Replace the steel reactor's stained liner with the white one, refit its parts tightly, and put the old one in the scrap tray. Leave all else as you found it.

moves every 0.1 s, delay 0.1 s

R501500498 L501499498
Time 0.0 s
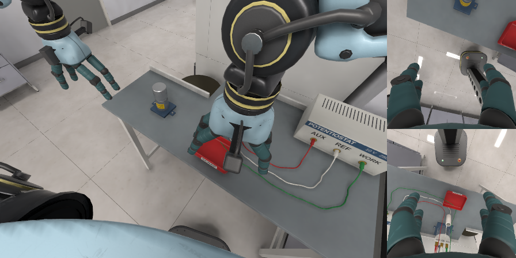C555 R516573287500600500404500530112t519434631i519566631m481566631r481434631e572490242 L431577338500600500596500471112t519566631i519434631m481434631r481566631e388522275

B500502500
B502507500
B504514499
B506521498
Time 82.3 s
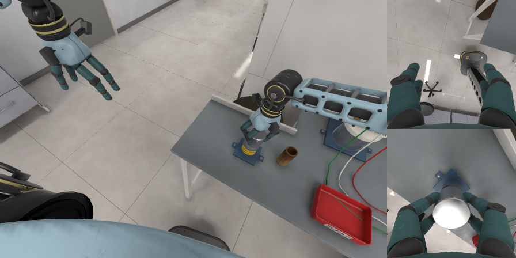C555 R554627330500600500600500504038t520473629i519528630m481527630r481473630e600551272 L431577337500600500596500471112t519566631i519434631m481434631r481566631e387522274

R500499499500573500500e499496500
R500499499501573500500
R500499499501573500500
R500499499501573500500
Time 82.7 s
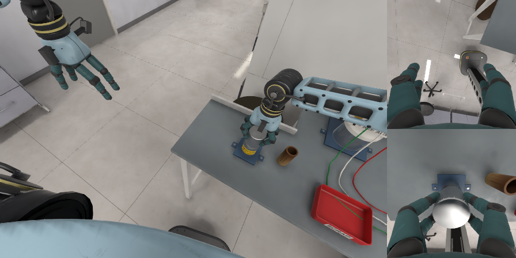C555 R554626330500600500574500433038t520473629i519528630m481527630r481473630e600550272 L431577337500600500596500471112t519566631i519434631m481434631r481566631e387522274

R501499499501572500500
R501499499501572500500
R501499499500573500500
R501499499500573500500e498495501
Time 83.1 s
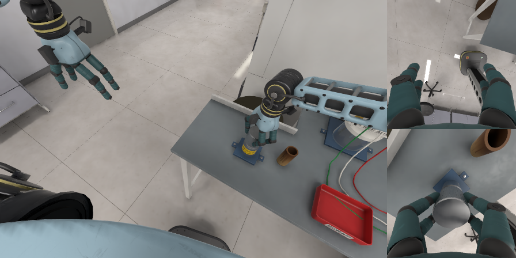C555 R554626330500600500506500400038t520473629i519528630m481527630r481473630e600549272 L431577337500600500596500471112t519566631i519434631m481434631r481566631e387522274

R501499499500573500500
R501499499500573500500
R501499499500573500500
R501499499500573499500
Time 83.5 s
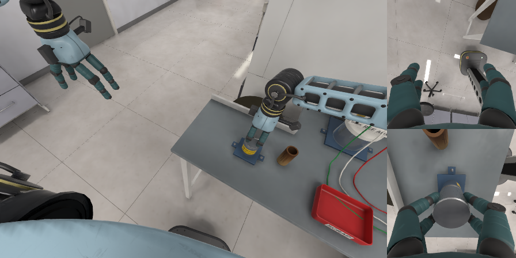C555 R554626330499600500441499419038t520473629i519528630m481527630r481473630e600548272 L431576337500600500596500471112t519566631i519434631m481434631r481566631e387522274

R500499499500573499500
R500499499500573499500
R501499499500573500500
R501499499500573500500
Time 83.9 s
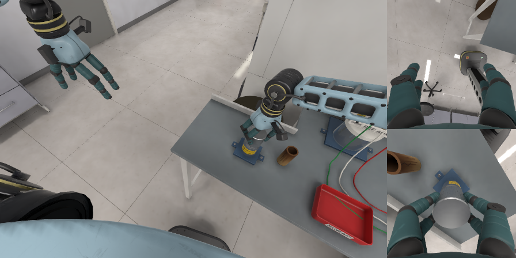C555 R554626330500600500401500484038t520473629i519528630m481527630r481473630e599547272 L431576337500600500596500471112t519566631i519434631m481434631r481566631e387522274

R501499499500569500500i501445458m501446459r501555458
R500499499500551500500i501445458m501446458r501555458
R500499499500530500500i501445458m501446459r501555458
Ri501445458m501446459r501555458
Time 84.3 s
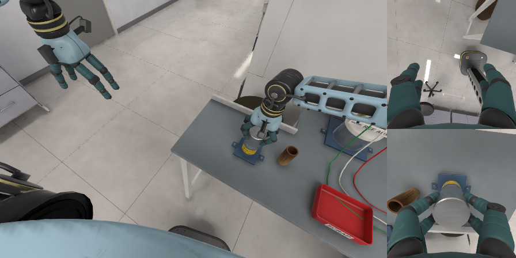C555 R555626330500600501413499549038t520473629i519527630m481527630r481473630e600547272 L431576337500600500596500471112t519566631i519434631m481434631r481566631e388522274

Rt498538481i501445458m501446459r501555458
Ri501445458m501446459r501555458
Ri501445458m501446459r501555458
Rt499530487i501453473m501454473r501547473
R500498499t500511498i501482495m501482495r501518495
Rt500499500i500501500m500501500r500499500
R500497499t500497500i500503500m500503500r500497500
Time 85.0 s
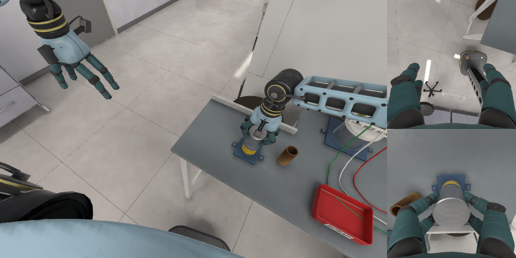C555 R554626330500600501417499555039t520472630i519528630m481528630r481472631e599547272 L431576337500600500596500471112t519566631i519434631m481434631r481566631e387522274

R501497499500496500500t500496500i500505500m500505500r500496500
R501497498500478500500t499494500i500507500m500507500r500494500e499498501
R501498498500457500500t499494501r500494500
R501499498500440500500t499496501i500503500r500496500
